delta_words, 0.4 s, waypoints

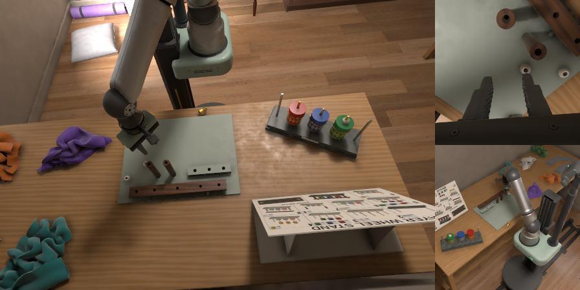R -264 692 370, 0 100 0, -61 0 -79, 35. Base. Camera 833, -6 88 47, 100 6 0

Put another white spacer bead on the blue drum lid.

R left 45 down 75 near 5 tipaway 0 B500500500
